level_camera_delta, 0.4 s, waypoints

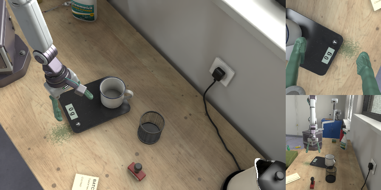R -125 852 450, 27 95 -18, -75 8 -66, 100. Camera 1889, 9 86 50, 99 -11 0

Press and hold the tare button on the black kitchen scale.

R498492502500500500501
